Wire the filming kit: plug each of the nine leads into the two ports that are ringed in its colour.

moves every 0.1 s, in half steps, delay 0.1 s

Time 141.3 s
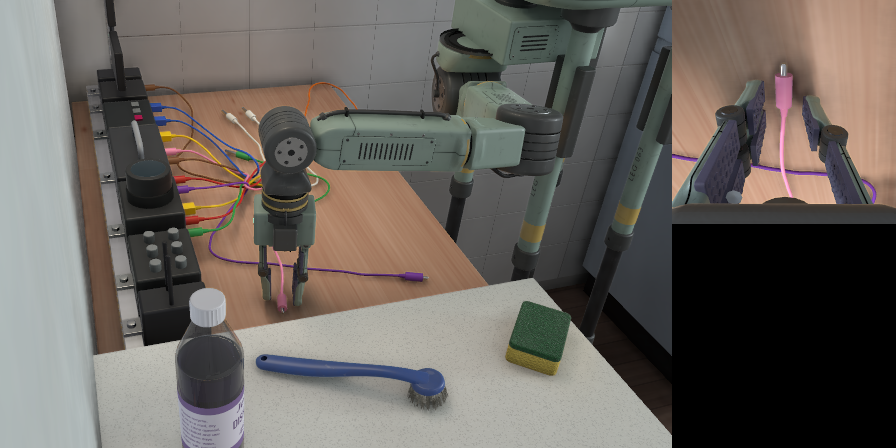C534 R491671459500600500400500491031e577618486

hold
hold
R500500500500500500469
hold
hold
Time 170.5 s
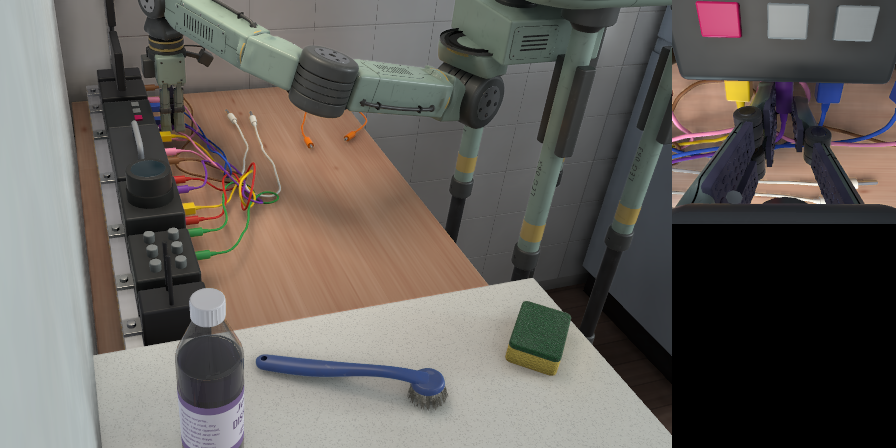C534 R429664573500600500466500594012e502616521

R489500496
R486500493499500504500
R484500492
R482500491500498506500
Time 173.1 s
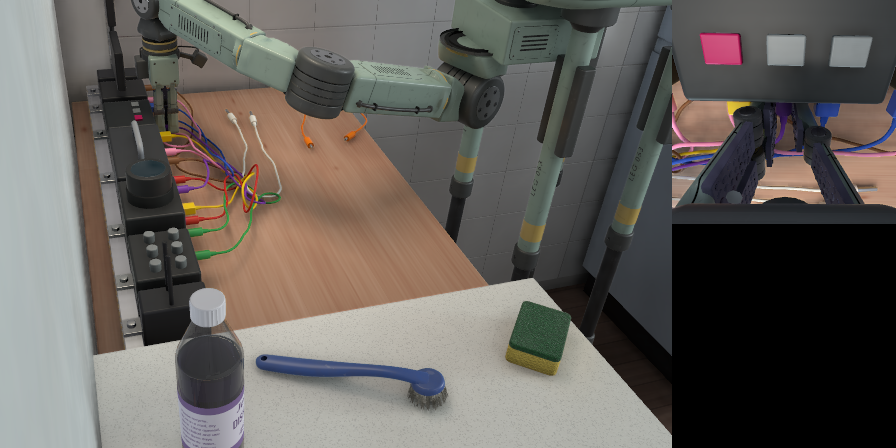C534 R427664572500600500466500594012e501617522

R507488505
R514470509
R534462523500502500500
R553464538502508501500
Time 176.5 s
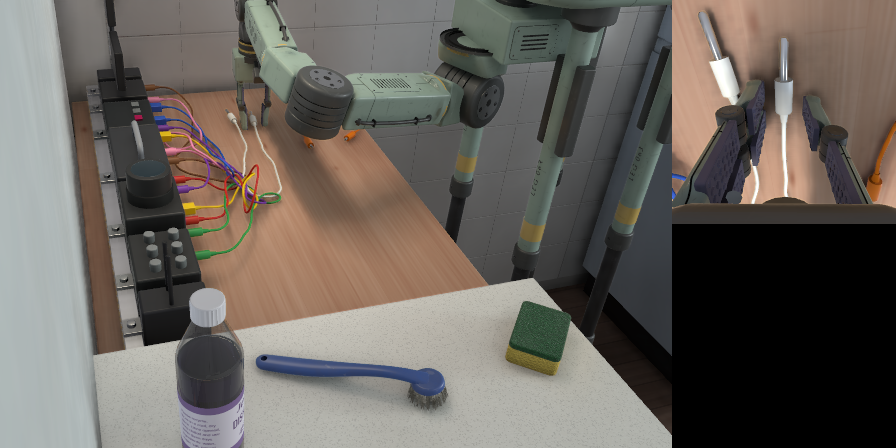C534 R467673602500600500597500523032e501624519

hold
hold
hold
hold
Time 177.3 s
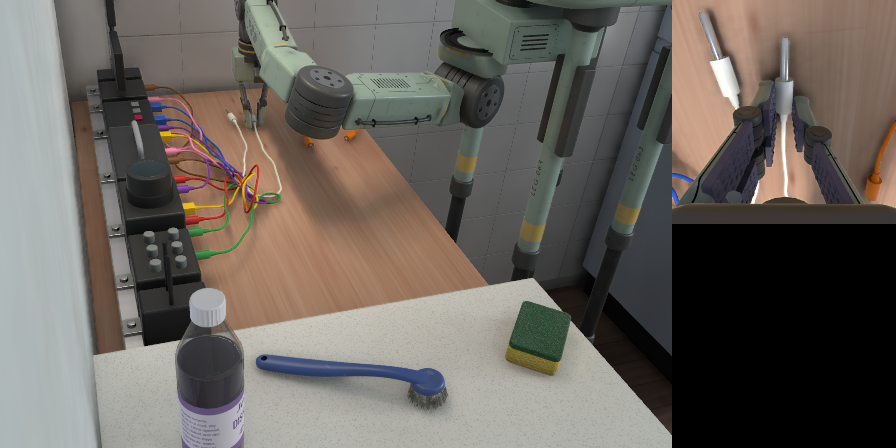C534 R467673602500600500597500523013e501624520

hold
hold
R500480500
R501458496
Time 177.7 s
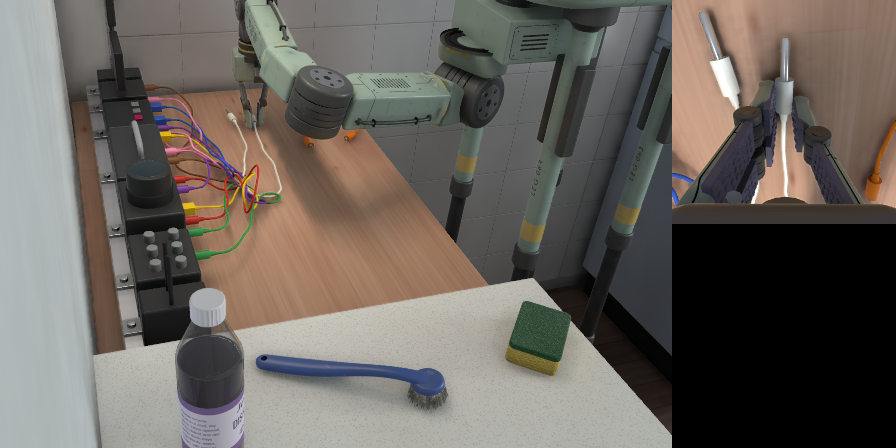C534 R467673602500600500597500523012e501624520

R505434485500496500500
R511424468500492500500e526464480
R521436441500486500500e553450457
R530456415500480500500e579448437
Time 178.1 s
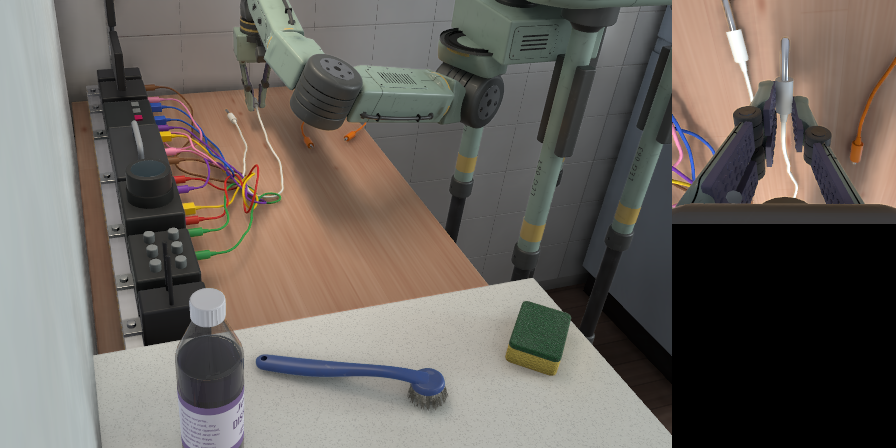C534 R468661599500600500597500526012e503619518

R535480400500472500500e591468428
R534494397500468500500e590494430
R535500394499464497500e592506432
R537500394499462497500e593510439
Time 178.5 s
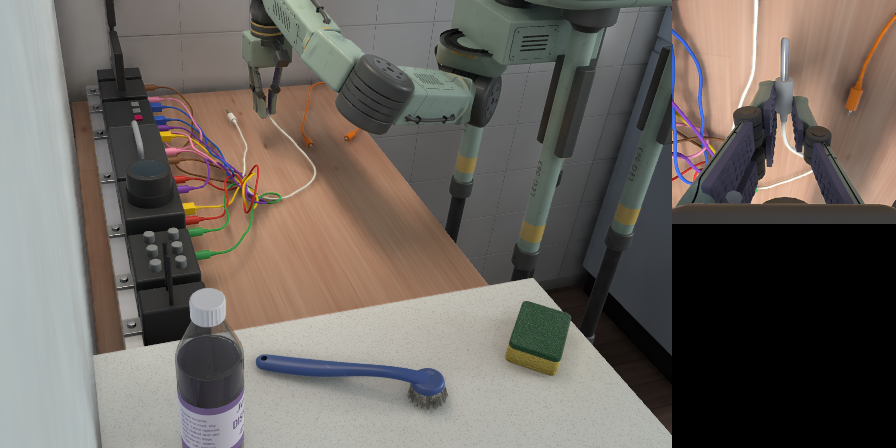C534 R476655577499600501589501546012e522612504

R538502392499462497500e598512445
R536502392500462500500e601514453
R535500396500464500500e609492466
R535500394498462499500e616476477
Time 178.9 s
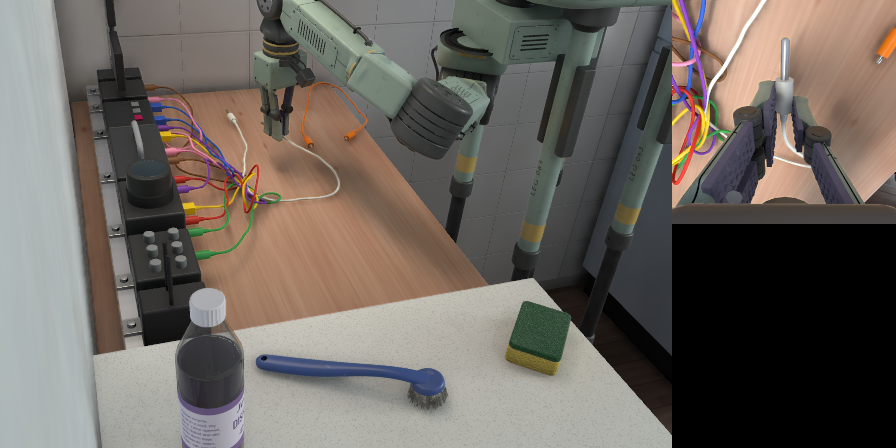C534 R483655557500600501575500566012e542615492

R537500394498462499500e607486485
R535500396500464500500e596504487
R535500394500464500500e590512491
R535500394499464497500e582512495
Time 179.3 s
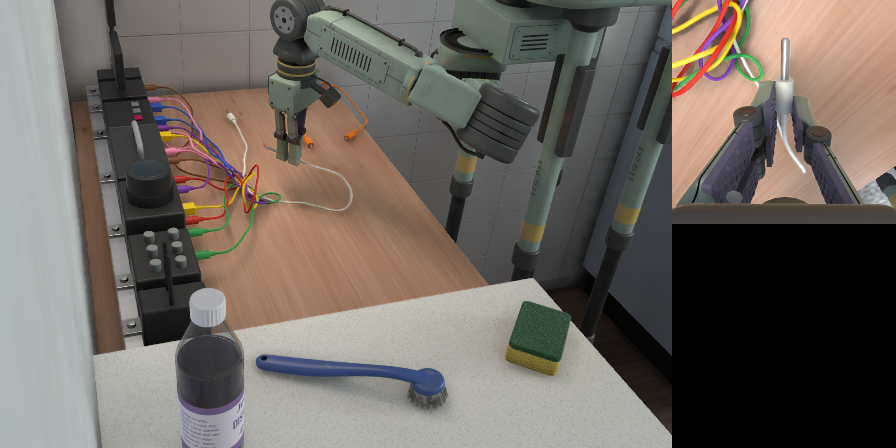C534 R491655532499600501551500586012e566613487

R534502391499462497500e572512500
R527500393498462499500e569488509
R514500393498464499500e554470515
R502498391498464499500e532476511
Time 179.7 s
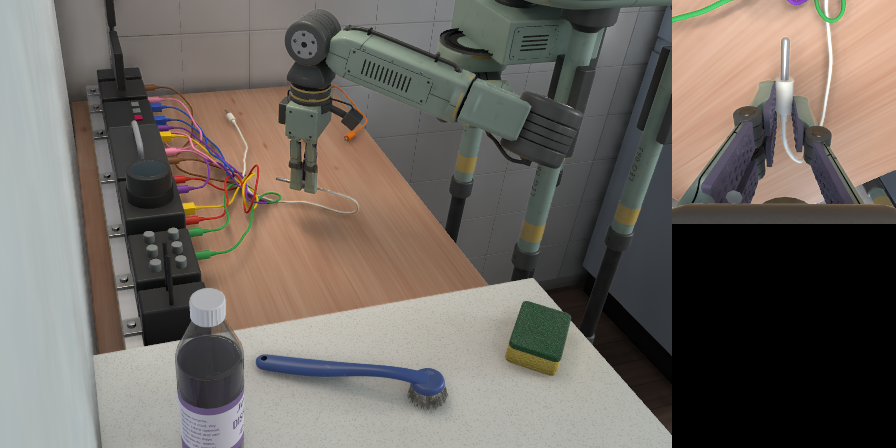C534 R498656509500600501526499597012e582615487

R490500390498464499500e505492504
R479502391497464501500e485498499
R471500390497464501500e473498497
R469500394497464501500e463498496
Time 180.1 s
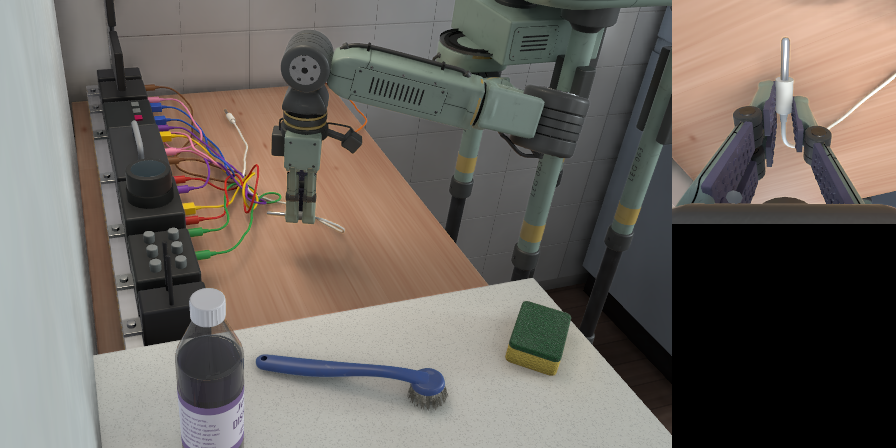C534 R496656486500600501500499600012e585612489

R468500391498462499500e455500495
R468500393497466501500e449502495
R467502395497472501500e442504497
R466506397497478501500e436512496
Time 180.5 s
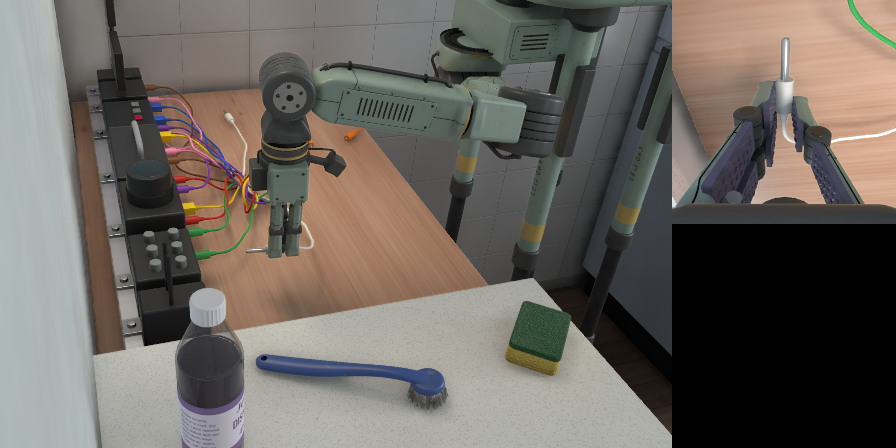C534 R490655465500600501476499597012e576612488

R465520405497486501500e433518498
R466536420e435520498
R473540450e456524497
R480532478e475516498
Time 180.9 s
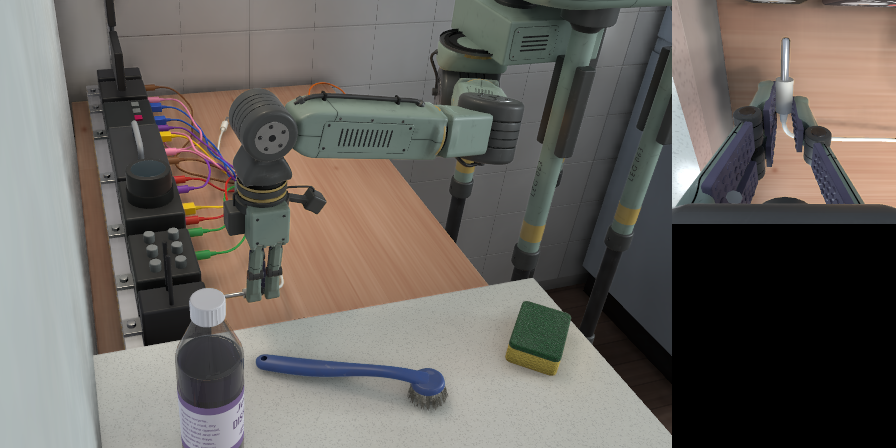C534 R484660445500600501465499594012e562615487

R489520494e492512497
Re498504499
R499500502500500500500
hold
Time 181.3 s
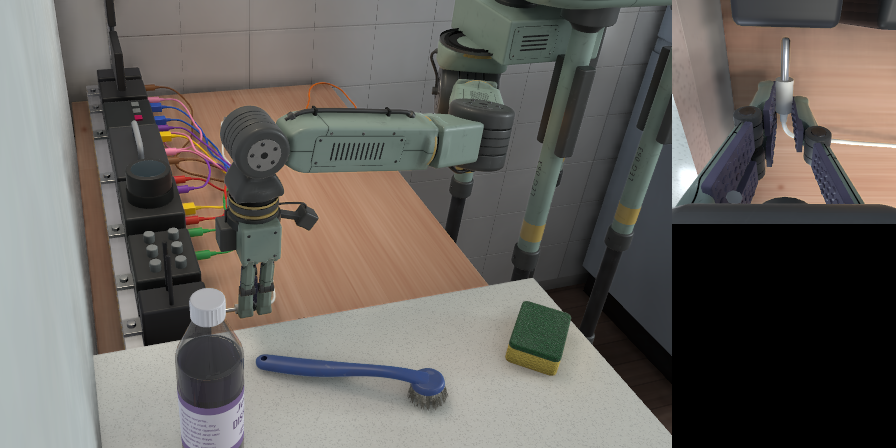C534 R482664442500600500466500594012e559618487

R498498499
R494498498
R491498497
R488498498
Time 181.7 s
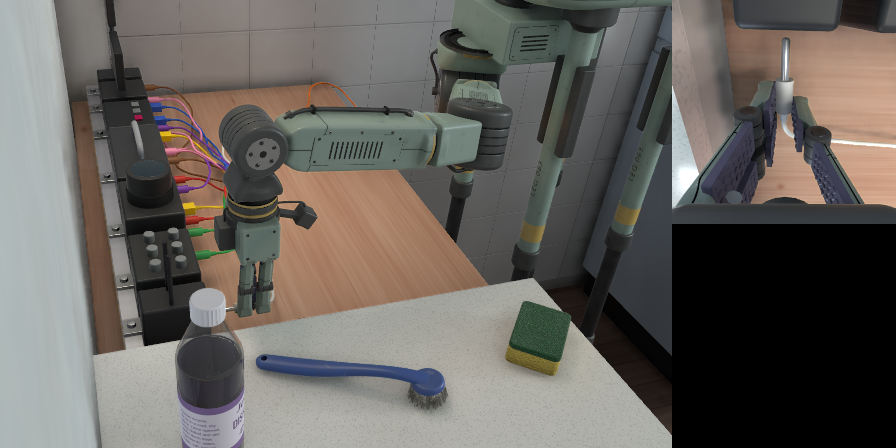C534 R481664442500600500465500594012e558618487

R489500496
R491500497
R491500497
R489498496
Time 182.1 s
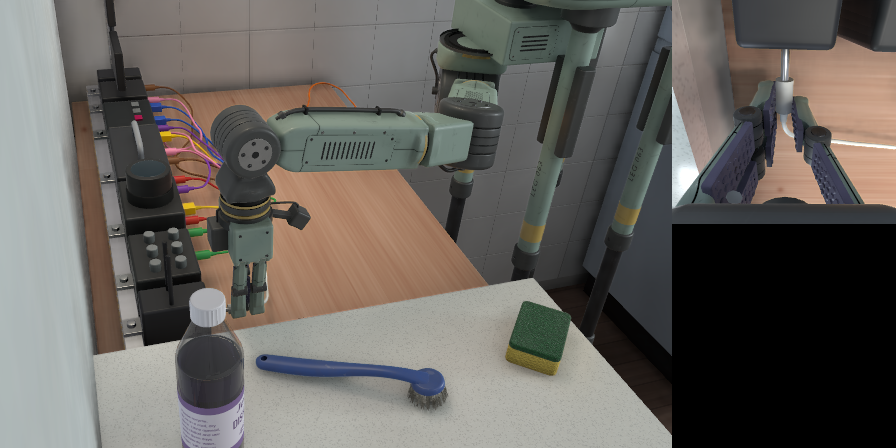C534 R479664442500600501465500594012e555618487

R486498497
R486498497
R488498498
R486500497
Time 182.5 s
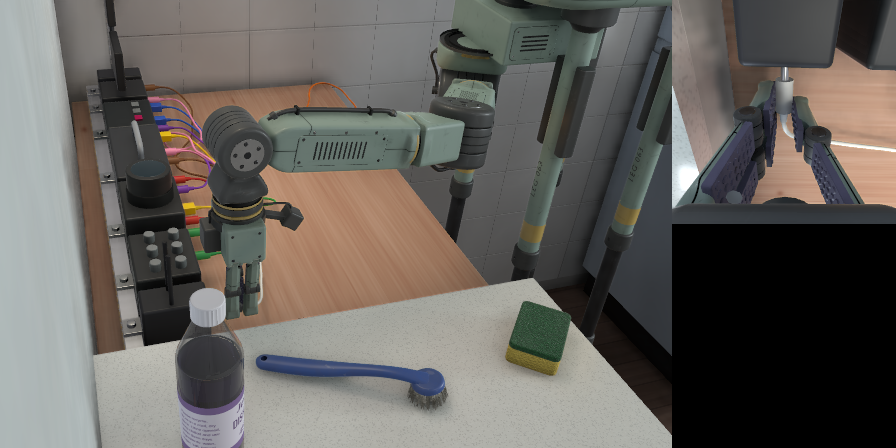C534 R477664441501600500465500594012e552618488

R486500497
R486500497
R486500497499500504500
R482500498498500506500
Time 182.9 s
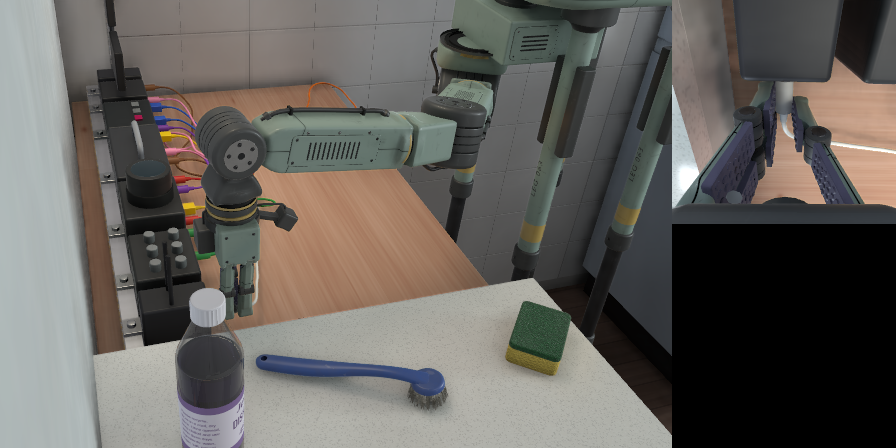C534 R475664440501600501465500594012e549619489

R480500497
R480498497498502506500
R480498497
R480498497
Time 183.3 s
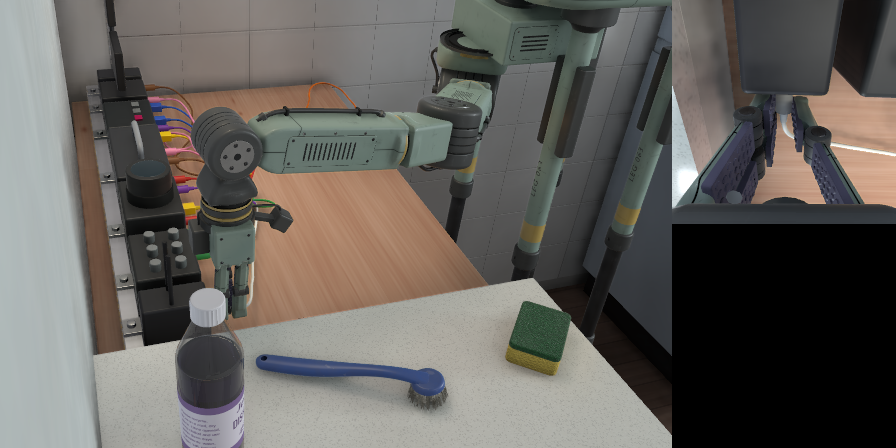C534 R473664439499600500465500594012e548619489

R479498499
R475498498
R472498496
R468498493
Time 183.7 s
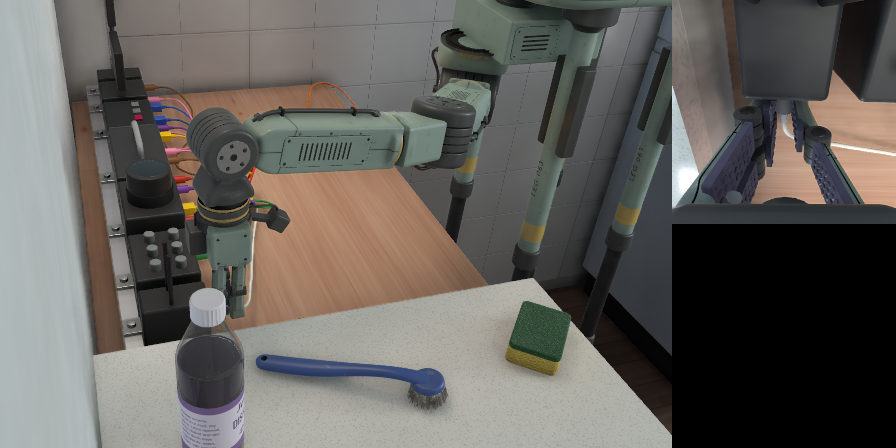C534 R473664439500600501465500594012e545619490

R464498494
R498504499500500500500
hold
hold
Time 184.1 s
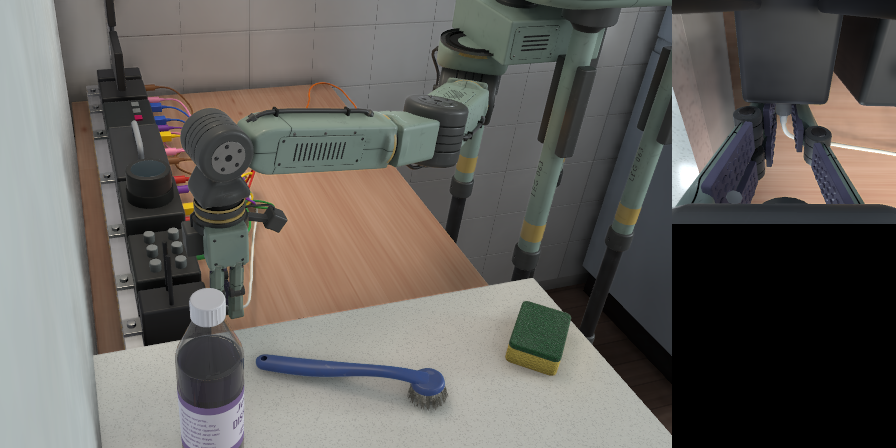C534 R472664439502600501465500594012e543620490

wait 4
R497502501
hold
R500502500
hold
hold
R500502500499500502510
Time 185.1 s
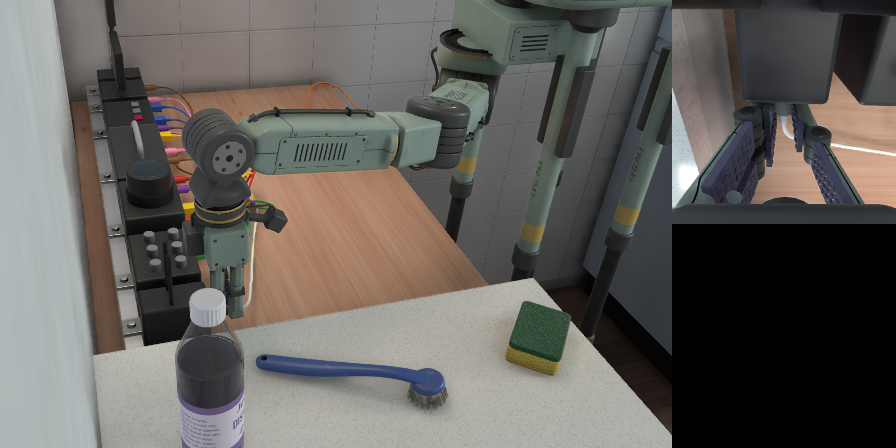C534 R472664439501600501465500594012e544620490

R499500502499500504535
R504486508
R511470517
R518464545
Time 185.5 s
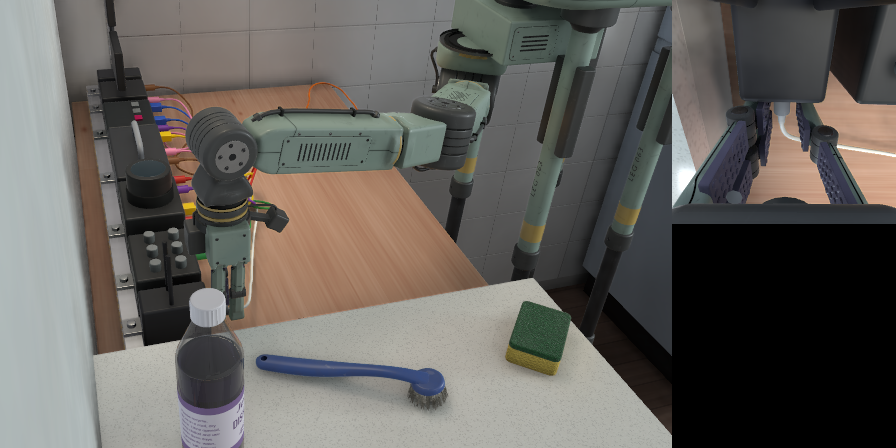C534 R472663440500600500465499594024e546619489

R523468574500502500500e567472492
R526478594500508500500
R526490602501516498500
R525498604503526499500
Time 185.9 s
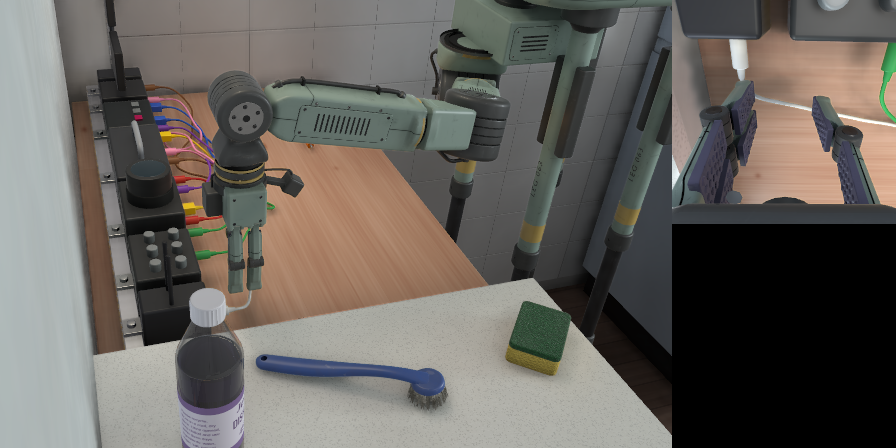C534 R476657451500600500466500594048e559614488

R524500606503534499500e552498497
R526500609502538501500e545496499
R524498608503542499500e534494501
R523500610503544499500
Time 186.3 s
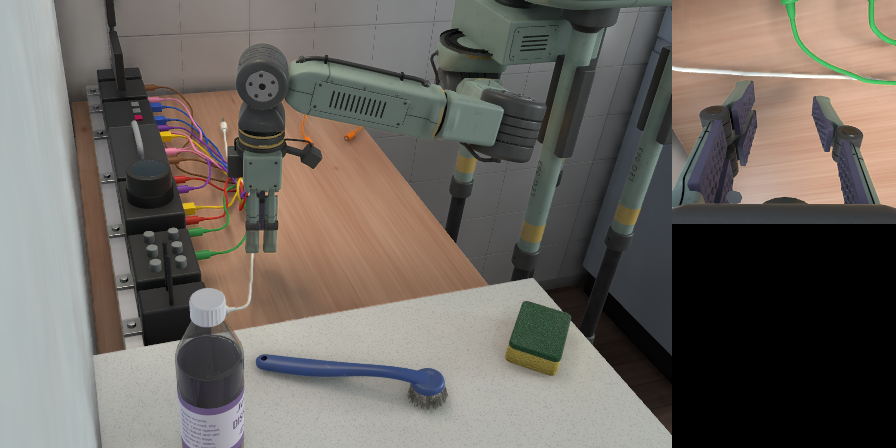C534 R482656476499600499489501599048e570614487

R523500610503544499500
R523500610503542499500e513506498
R520500607503542499500e502498501
R515500609503544499500e491496501
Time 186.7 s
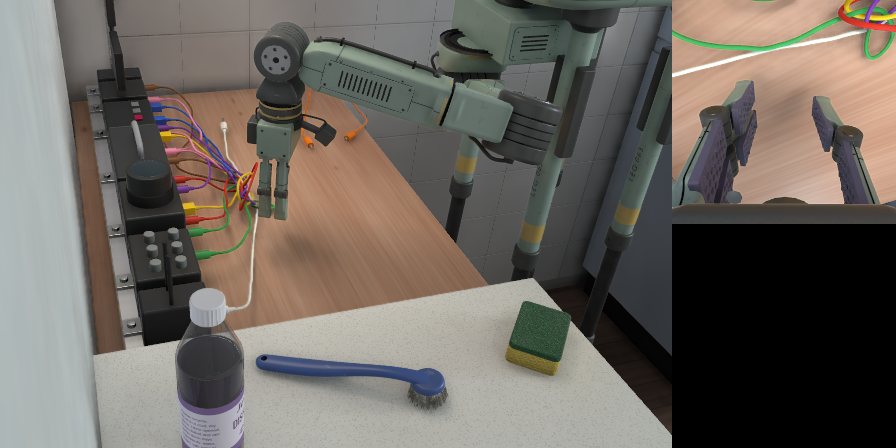C534 R487656498499600499519501598048e575614487

R507498608503544499500
R495500611503544499500
R485500609500542500500e442496503
R473502607500542500500e428492506
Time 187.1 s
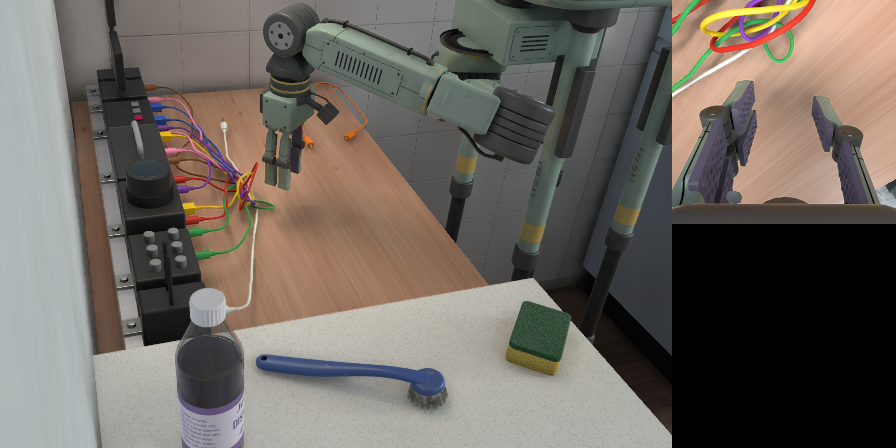C534 R489656518500600500545500589048e570614487

R466502603502542501500e415492513
R457506599503542499500e405496517
R451508597503542499500e400498524
R448508594502542501500e400500531
